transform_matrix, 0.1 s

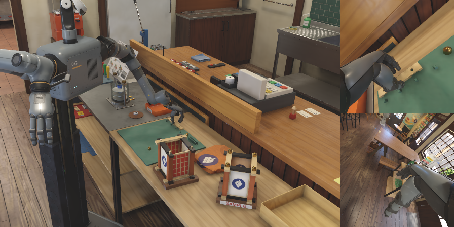R 416 -503 554, 0 0 -100, 64 -77 0, 96, tips 17 -13 122, 29 106 123, 6 107 125, -18 107 121. L 282 654 44, 0 0 -100, -53 -85 0, 31, tips 17 -23 124, 26 -70 125, 6 -70 125, -13 -40 67. Base. Camera 1273 -1203 1149, -44 78 -45, 87 50 2
right matrix: 0.771 0.637 0.000 0.416 0.637 -0.771 -0.005 -0.503 -0.003 0.004 -1.000 0.554; gripper: 0.096; thumb: 0.017 -0.013 0.122; index: 0.029 0.106 0.123; middle: 0.006 0.107 0.125; ring: -0.018 0.107 0.121
left matrix: 0.846 -0.534 -0.001 0.282 -0.534 -0.846 0.000 0.654 -0.001 0.001 -1.000 0.044; gripper: 0.031; thumb: 0.017 -0.023 0.124; index: 0.026 -0.070 0.125; middle: 0.006 -0.070 0.125; ring: -0.013 -0.040 0.067
base: 0.000 0.000 0.000

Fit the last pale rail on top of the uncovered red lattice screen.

right matrix: 0.771 0.637 -0.001 0.417 0.637 -0.771 -0.005 -0.503 -0.004 0.004 -1.000 0.554
left matrix: 0.845 -0.534 -0.002 0.283 -0.534 -0.845 0.001 0.654 -0.002 0.000 -1.000 0.041; gripper: 0.032; index: 0.025 -0.070 0.125; middle: 0.006 -0.071 0.125
